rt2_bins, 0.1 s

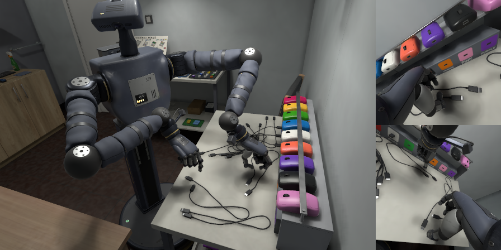R 394 -4 82, 0 0 -100, 97 25 0, 50, tips 15 2 124, 15 91 125, 6 43 74, -10 40 66, -21 39 59. L 564 184 48, 10 -8 -99, -80 -60 -3, 9, tips 18 -30 106, 18 -64 108, 7 -44 74, -10 -40 66, -22 -39 59. Base. Camera 947 -410 672, -69 51 -51, 63 77 -8

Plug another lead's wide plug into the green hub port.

0 128 128 128 128 128 128 122 128 128 128 128 128 128 128 128 128 128 128 128 128 128 128 132 121 128 127 127 114 230 128 128 128 128 128 128 128 128 128 128 128 128 128 128 128 128 128 128
